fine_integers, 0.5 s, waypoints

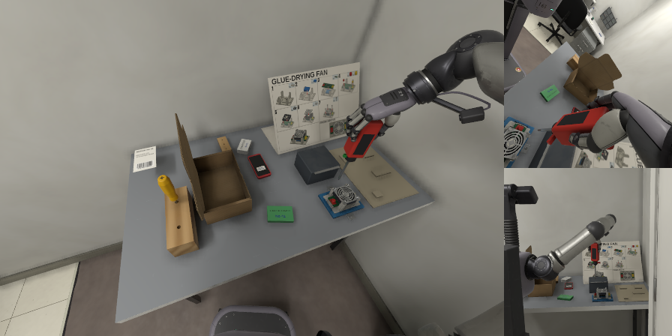R 489 -250 291, 12 1 -99, -5 100 0, 36, tips 13 14 104, 18 63 105, 3 62 105, -10 62 102. Base. Head 2 50. Camera 129 1 587, 65 3 -76, 4 -100 0
48921,-24959,29106,-825,30203,38,3616,1290,1374,10425,1789,6252,10514,305,6248,10543,-1033,6228,10227,0,0,0,406,8648

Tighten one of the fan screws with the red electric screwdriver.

50747,-30489,24306,-217,30146,-102,2233,1332,4251,9542,1714,4593,10111,338,5342,10298,-1006,5814,10142,-4,-4,-6,400,8648
